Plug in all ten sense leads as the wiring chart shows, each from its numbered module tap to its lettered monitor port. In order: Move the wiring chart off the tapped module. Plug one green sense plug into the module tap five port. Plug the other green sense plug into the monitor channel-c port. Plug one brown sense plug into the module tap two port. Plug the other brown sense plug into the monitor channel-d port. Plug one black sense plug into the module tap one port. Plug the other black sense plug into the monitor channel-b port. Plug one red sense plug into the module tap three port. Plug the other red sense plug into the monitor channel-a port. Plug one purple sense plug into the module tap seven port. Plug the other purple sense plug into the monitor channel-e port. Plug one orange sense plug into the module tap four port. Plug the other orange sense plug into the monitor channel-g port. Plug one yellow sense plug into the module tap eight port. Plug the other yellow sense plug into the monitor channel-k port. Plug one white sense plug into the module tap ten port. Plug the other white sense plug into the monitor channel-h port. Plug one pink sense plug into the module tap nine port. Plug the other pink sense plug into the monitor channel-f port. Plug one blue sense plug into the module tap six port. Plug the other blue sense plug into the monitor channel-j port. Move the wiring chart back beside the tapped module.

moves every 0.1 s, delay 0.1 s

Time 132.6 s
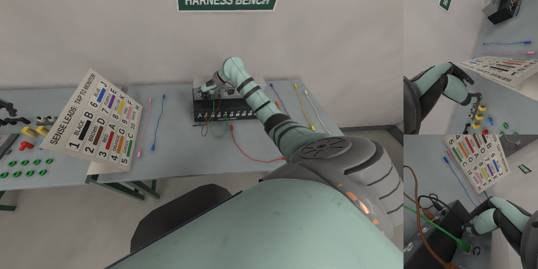C557 R507619384500598520400500500001t513529604i515548606m505538553e569595320 L373569304476597507470500405015t513480604i513441605m505464562e370535207 E474555

R501499505
hold
hold
hold
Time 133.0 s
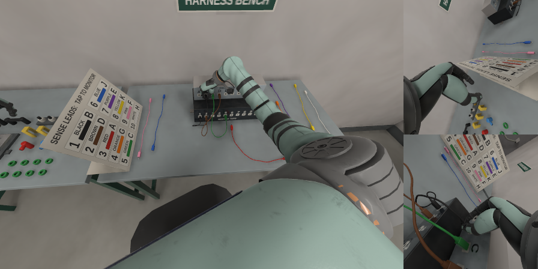C557 R507619385500598520400500500001t514529605i515548606m505538553e569594321 L373569304476597508470500405015t513480604i513441605m505464562e370535207 E474555

R502500503t503517494i502481492
R502500505t504527487i504472485
R502499506t504532484i506468481
R503499506t504532483i506468480
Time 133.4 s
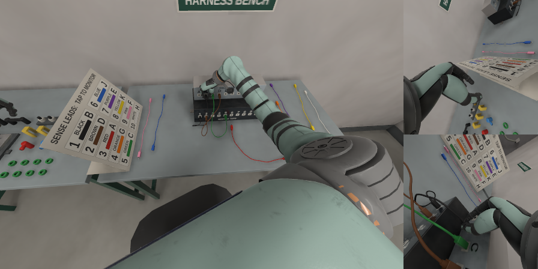C557 R507619387500598520400500500000t515530604i514547606m505538553e568594322 L373569304476597508470500405015t513480604i513441605m505464562e370535208 E474555

R503500507
R504501508
R505501508
R505501507t501531484
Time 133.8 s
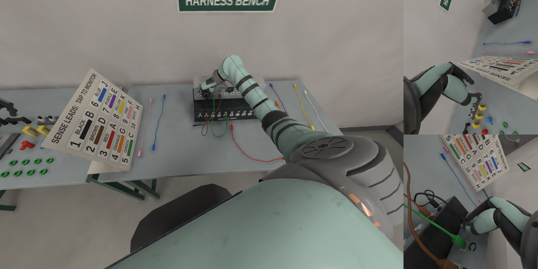C557 R507619388500598520400500500000t518530604i514548606m505538553e567593323 L373569304476597508470500405015t513480604i513441605m505464562e370535209 E474555

R505501507
R504500505
R503500505
hold
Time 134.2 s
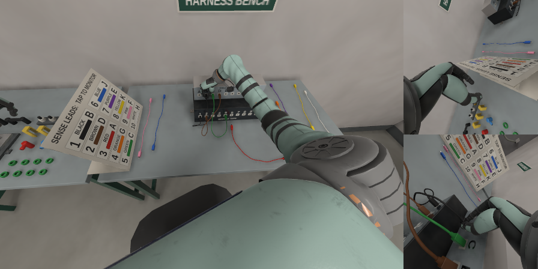C557 R507619389500598520400500500000t517530604i514548606m505538553e567593323 L373569304476597508470500405015t513480604i513441605m505464562e370535209 E474555

hold
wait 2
R503500502t500517494i503482493
R502499499500500500500t499500500i500499500
R502499499t500499500i500501500
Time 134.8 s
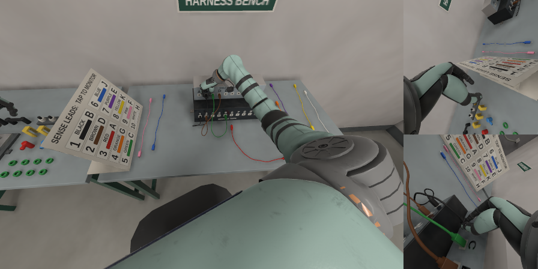C557 R507619388500598520400500500001t516529605i513548606m505538553e567593323 L373569304476597508470500405015t513480604i513441605m505464562e370535208 E474555

Rt501499500i501501500
Rt501499499i500501499
R502496498t500498499i500502499
R503484494500501500500t498492500i499508499m500499503
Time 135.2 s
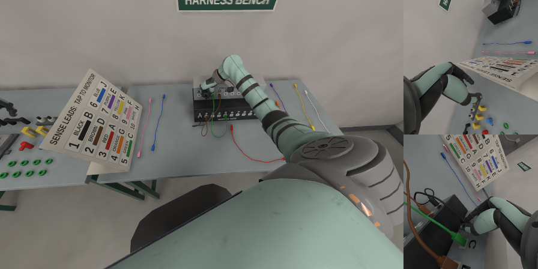C557 R507618387500598520400500500005t516527604i513552606m506538553e568593322 L373569304476597507470500405015t513480604i513441605m505464562e370535207 E474555

R508475489500503500500i499510499m500498504
R523483479500509500500t497494501i499507500m500499506e527504486
R539495470500516501500t498498500i500502500m500500505e541513471
R548506465499520501500m500501505e547515461
